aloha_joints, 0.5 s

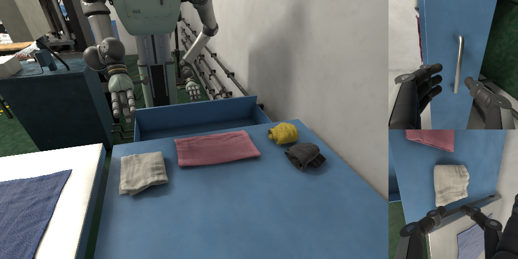R joints 19 -5 -1 109 -61 -91 55, 624 -113 998, 61 8 -79, 78 9 61, 24, tips 0 -22 145, 23 102 129, 0 20 146, -23 103 129. L joints -49 27 -50 95 63 24 26, 165 202 765, 95 1 -32, -32 0 -95, 40, tips 0 30 145, 23 -28 147, 0 -28 147, -23 -28 147. Torso joints 806. Base. Camera 1197 2 1378, -77 14 -62, 20 98 -2
[-0.848, 0.470, -0.867, 1.654, 1.100, 0.421, 0.452, 0.32, 0.000, 0.030, 0.145, 0.023, -0.028, 0.147, 0.000, -0.028, 0.147, -0.023, -0.028, 0.147, 0.338, -0.093, -0.024, 1.894, -1.061, -1.586, 0.961, 0.19, 0.000, -0.022, 0.145, 0.023, 0.102, 0.129, 0.000, 0.020, 0.146, -0.023, 0.103, 0.129, 0.806, 0.000, 0.000, 0.000]

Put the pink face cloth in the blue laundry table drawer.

[-0.843, 0.467, -0.871, 1.645, 1.106, 0.423, 0.457, 0.32, 0.000, 0.030, 0.145, 0.023, -0.028, 0.147, 0.000, -0.029, 0.147, -0.023, -0.028, 0.147, 0.333, -0.046, -0.063, 1.884, -1.049, -1.548, 0.999, 0.19, 0.000, -0.022, 0.145, 0.023, 0.103, 0.129, 0.000, 0.020, 0.146, -0.023, 0.103, 0.129, 0.815, 0.000, 0.000, 0.000]
